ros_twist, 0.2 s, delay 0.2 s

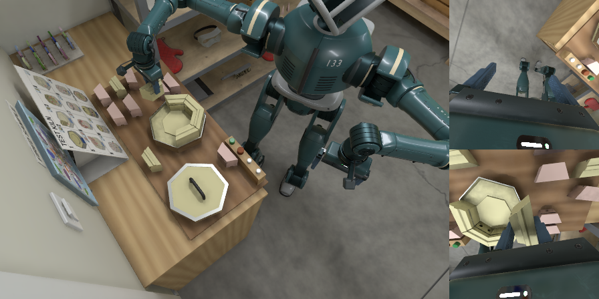R 329 -493 996, 0 0 -100, -29 -96 0, 39. L 380 201 1075, 0 0 -100, 0 -100 0, 110. Base. Camera 831 69 1872, -41 -21 -89, -48 88 2

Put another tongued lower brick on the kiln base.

right_twist: {linear: {x: 0.026, y: 0.032, z: -0.041}, angular: {x: 0.00, y: 0.01, z: 0.23}}
right_gripper: {position: 0.029}
left_twist: {linear: {x: 0.000, y: 0.000, z: 0.000}, angular: {x: 0.00, y: 0.00, z: 0.00}}
left_gripper: {position: 0.110}
cmd_vel: {linear: {x: 0.000, y: 0.000}, angular: {z: 0.00}}
